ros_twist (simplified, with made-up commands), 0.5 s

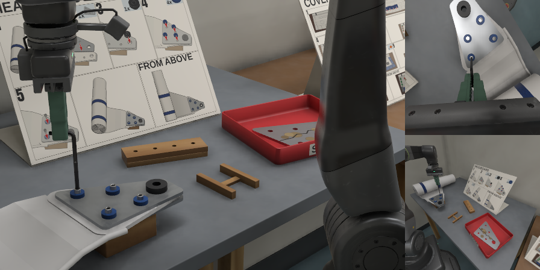R 328 341 160, -1 0 -100, -93 36 1, 4. Base. Camera -519 575 530, 81 -44 -40, -47 -88 1

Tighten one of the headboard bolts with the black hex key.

twist: {linear: {x: 0.019, y: -0.025, z: 0.002}, angular: {x: 0.01, y: 0.00, z: -1.93}}
gripper: {position: 0.000}
cmd_vel: {linear: {x: 0.000, y: 0.000}, angular: {z: 0.000}}
